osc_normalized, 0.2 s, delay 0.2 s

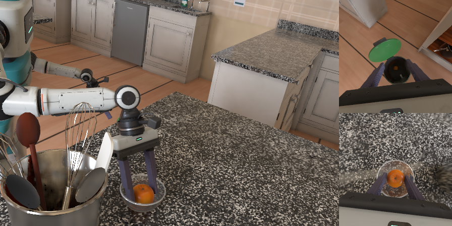R 492 -644 953, 19 -36 -91, -89 -47 -1, 64. L 494 371 662, 50 1 -87, 3 -100 0, 82. Camera 323 -1287 1527, 27 85 -44, 96 -24 14

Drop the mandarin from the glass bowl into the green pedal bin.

[-0.002, -0.005, 0.006, 0.005, 0.003, -0.001, 0.09, 0.000, 0.000, 0.000, 0.000, 0.000, 0.000, -0.27]
